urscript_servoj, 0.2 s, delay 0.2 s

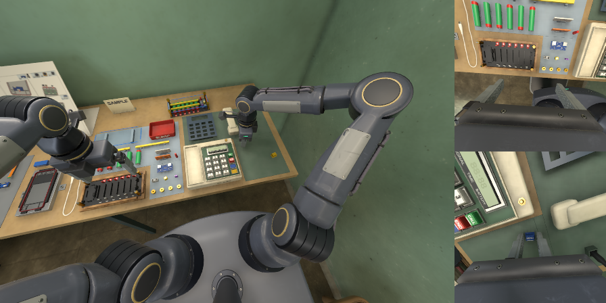R joints 28 41 52 105 -56 69 -28, 445 -168 22, 0 0 -100, 97 -22 0, 26. L joints -28 -11 -18 115 -24 80 15, 301 265 178, 0 0 -100, 0 -100 0, 110. Torso joints 408. Base. Head -12 57. Camera 40 -14 606, 53 -11 -84, -20 -98 0
servoj([0.4960, 0.7187, 0.9087, 1.8348, -0.9746, 1.1970, -0.4827]) # right
rq_move(194) # right
servoj([-0.4818, -0.1913, -0.3227, 2.0139, -0.4135, 1.3880, 0.2590]) # left
rq_move(0) # left
set_torso([0.408])
set_base([0.000, 0.000, 0.0000])
set_head([-0.2027, 0.9989])

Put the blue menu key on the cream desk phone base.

servoj([0.4963, 0.7169, 0.9088, 1.8359, -0.9727, 1.1980, -0.4829]) # right
rq_move(219) # right
set_base([0.000, 0.000, -0.0001])
